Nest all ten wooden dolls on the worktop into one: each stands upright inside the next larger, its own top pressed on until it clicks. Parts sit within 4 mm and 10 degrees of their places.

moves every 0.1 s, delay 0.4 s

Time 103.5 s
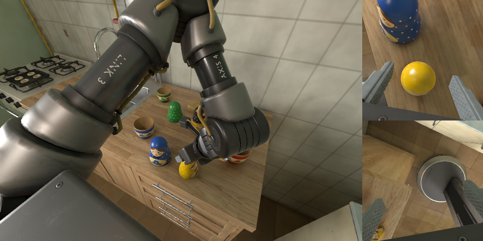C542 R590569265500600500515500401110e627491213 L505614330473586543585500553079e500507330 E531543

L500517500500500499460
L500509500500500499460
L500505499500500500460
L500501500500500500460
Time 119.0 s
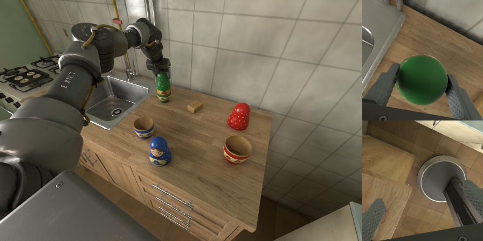C542 R590569265500600500515500401110e627491213 L474604450511587548597500478063e440536360 E531543

hold
hold
hold
L500496500
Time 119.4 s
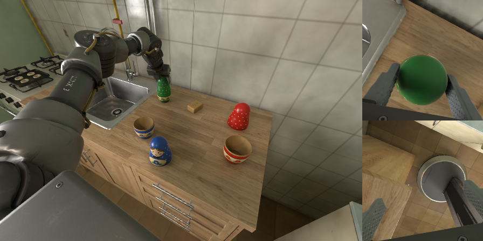C542 R590569265500600500515500401110e627491213 L474610450511587549597500478063e439540361 E531543

L500486498
L497473487e485477495
L494465472
L489464457
L488468449500500500500
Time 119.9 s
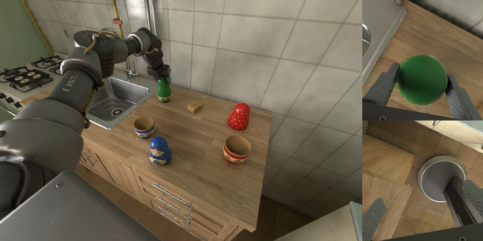C542 R590569265500600500515500401110e627491213 L473610450511587549597500478063e439540361 E531543

L487474446
L487478445
L487481444
L487483442e464492481
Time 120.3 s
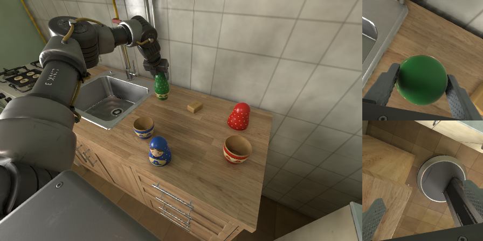C542 R590569265500600500515500401110e627491213 L471599441511587549597500478063e428531357 E531543

L487485441e468488480
L486487441e471487479
L486490441e474487479
L487495443e477489480
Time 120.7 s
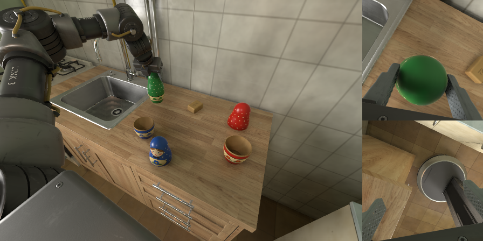C542 R590569265500600500515500401110e627491212 L466590419511586549597500478063e410526350 E531543

L488500449e481494484
L489504456e486496487
L493509470e492497492
L496510483e497498496
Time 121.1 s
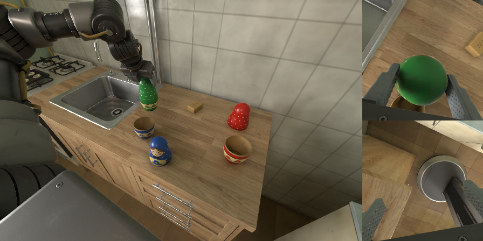C542 R590569265500600500515500401110e627491213 L461585397511586549597500478063e398522342 E531543

L499508493e500499499
L500503498500499500500
hold
hold
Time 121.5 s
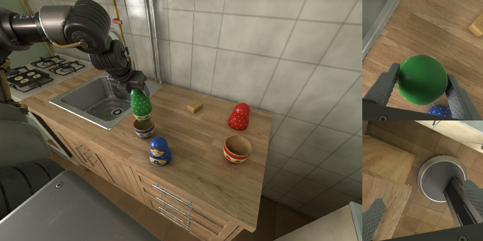C542 R590569265500600500515500401110e627491213 L457586380511586549597500478063e391520337 E531543

hold
L498507500
L498516501
L498528501
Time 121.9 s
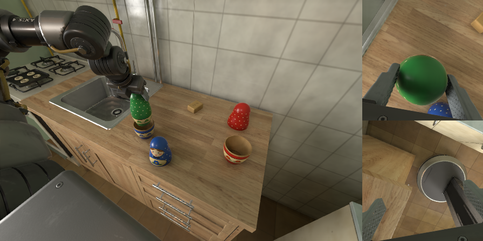C542 R590569265500600500515500401110e627491213 L457588378510587549598501478063e391520336 E531543

L499535500
L499535499
L500528499
L500520499
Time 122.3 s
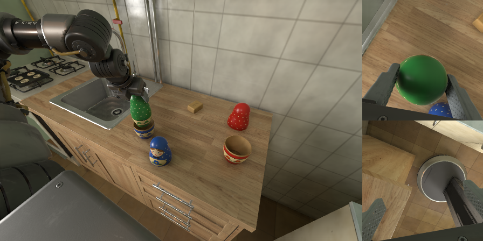C542 R590569265500600500515500401110e627491213 L456591378510587549598500479063e391522337 E531543

L500515499500500500516
L500509499
hold
hold
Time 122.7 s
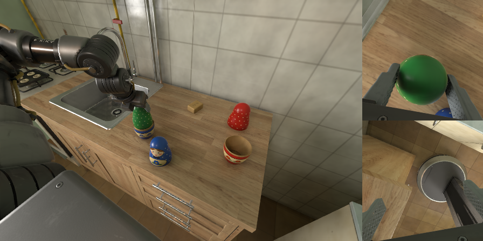C542 R590569265500600500515500401110e627491213 L456604378510587549598501479063e392528340 E531543

hold
hold
L500491500e498494497
L500481500500500500515e499489495
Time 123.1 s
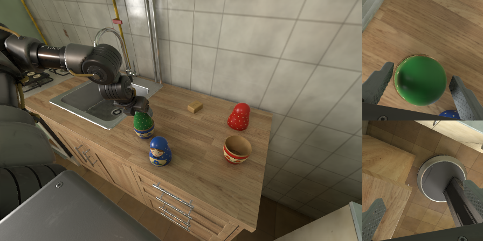C542 R590569265500600500515500401110e627491213 L456609378510587549598501479079e392530341 E531543

L501467499e498482492
L503460495498500500500e500478491
L512467481492500502500
L521482467485500503500
L528500457481501505500
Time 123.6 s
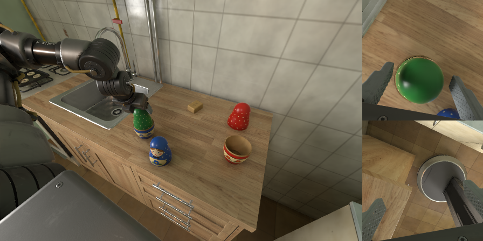C542 R590569265500600500515500401110e627491213 L456605378510587549598500479079e391528340 E531543

L529512455479501505500
L529521453479500505500e542485516
L527524455480500504500e541490515
L524526459482500504500e538498516
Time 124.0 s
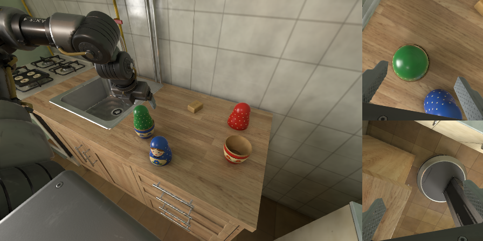C542 R590569265500600500515500401110e627490213 L462593370508592538598500478094e396518339 E531543

L520525467485500503500
L514522478490500502500
L508516487494500501500
L503510494
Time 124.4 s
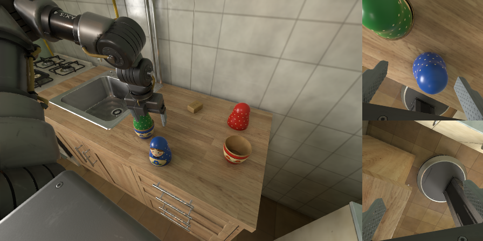C542 R590569265500600500515500401110e627490213 L472601352502599512598500478094e411511344 E531543

hold
hold
hold
hold
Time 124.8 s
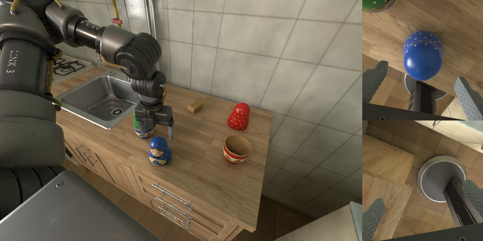C542 R590569265500600500515500401110e627490213 L477608345499600501598501478094e421514349 E531543

L499505501
L499512501
L499521501500500499500
L500527500
L500529500e503526511
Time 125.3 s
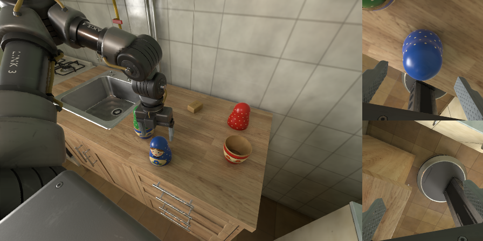C542 R590569265500600500515500401110e627491213 L477609344500600500598500478094e422515350 E531543

L500526500e504526510
L500520500
L500514499500500500460
L500507499500500500460
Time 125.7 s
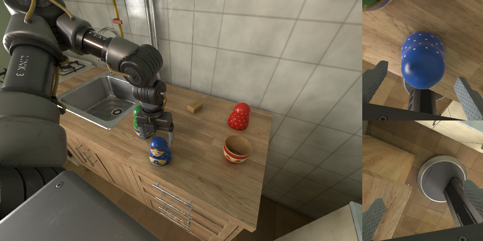C542 R590569265500600500515500401110e627491213 L477616345500600500598500478094e422520352 E531543

L501503500500500500460
L501500500500500500460
L500500500500500500460
L500500500500500500490
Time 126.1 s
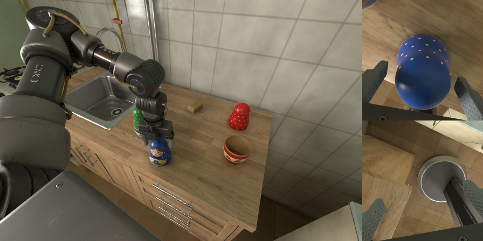C542 R590569265500600500515500401110e627491213 L477624345500600500598500478094e424528355 E531543

L500500500500500500490
L500500500500500500490
hold
hold
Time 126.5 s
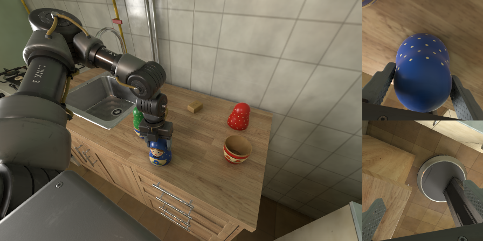C542 R590569265500600500515500401110e627491213 L477625345500600500598500478074e424528356 E531543

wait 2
L500491500
L500480500
L499465501
L498454502
L496445505e484466481
L493442508
L490441514
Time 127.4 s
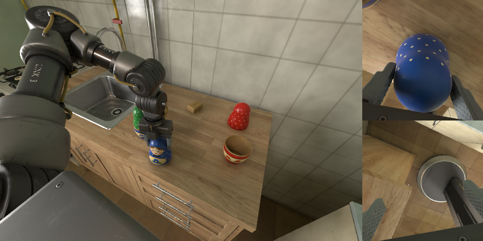C542 R590569265500600500515500401110e627490213 L477622345500600500598500478074e423526355 E531543

L487445520e483469476
L482449528e485469475
L478456535e488471475
L473467541e491482483
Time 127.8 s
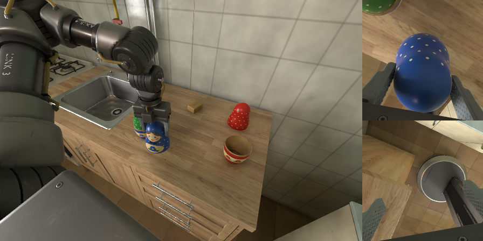C542 R590569265500600500515500401110e627491213 L476602347500600500598500478074e417514348 E531543

L471477545e494491490
L471490544e497500499
L475500539e499505503
L483508527501501501500e500506505
